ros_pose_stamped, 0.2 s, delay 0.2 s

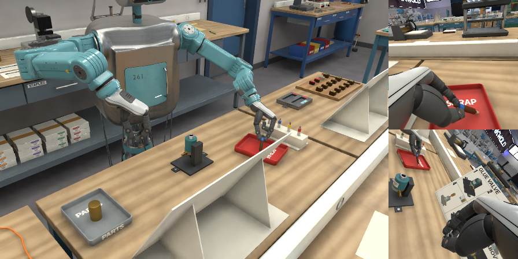R 609 -281 208, 0 0 -100, 70 71 0, 4, tips 15 35 124, 24 53 126, 6 54 125. L 631 226 56, 37 -44 -82, -76 -64 0, 0, tips 15 -35 124, 16 -57 125, 7 -44 63. Base. Camera 1331 -608 660, -71 52 -48, 57 82 3
right_pose: {position: {x: 0.6092, y: -0.2809, z: 0.2078}, orientation: {x: 0.380, y: 0.925, z: 0.002, w: 0.002}}
right_gripper: {position: 0.0037}
right_thumb: {thumb_x: 0.0151, thumb_y: 0.0352, thumb_z: 0.1244}
right_index: {index_x: 0.0242, index_y: 0.0533, index_z: 0.1255}
right_middle: {middle_x: 0.0065, middle_y: 0.0545, middle_z: 0.1250}
left_pose: {position: {x: 0.6308, y: 0.2257, z: 0.0562}, orientation: {x: 0.865, y: -0.402, z: 0.273, w: 0.128}}
left_gripper: {position: 0.0004}
left_thumb: {thumb_x: 0.0152, thumb_y: -0.0351, thumb_z: 0.1243}
left_index: {index_x: 0.0160, index_y: -0.0568, index_z: 0.1254}
left_middle: {middle_x: 0.0066, middle_y: -0.0442, middle_z: 0.0633}
base: {forward: 0.0000, left: 0.0000, turn_left: 0.000}

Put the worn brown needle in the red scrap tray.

right_pose: {position: {x: 0.6090, y: -0.2808, z: 0.2078}, orientation: {x: 0.380, y: 0.925, z: 0.001, w: 0.002}}
right_gripper: {position: 0.0000}
right_thumb: {thumb_x: 0.0157, thumb_y: 0.0392, thumb_z: 0.1229}
right_index: {index_x: 0.0233, index_y: 0.0510, index_z: 0.1247}
right_middle: {middle_x: 0.0063, middle_y: 0.0525, middle_z: 0.1241}
left_pose: {position: {x: 0.6192, y: 0.2379, z: 0.0248}, orientation: {x: 0.865, y: -0.402, z: 0.272, w: 0.129}}
left_gripper: {position: 0.0001}
left_thumb: {thumb_x: 0.0162, thumb_y: -0.0407, thumb_z: 0.1228}
left_index: {index_x: 0.0170, index_y: -0.0520, index_z: 0.1238}
left_middle: {middle_x: 0.0065, middle_y: -0.0441, middle_z: 0.0631}
base: {forward: 0.0000, left: -0.0001, turn_left: 0.000}
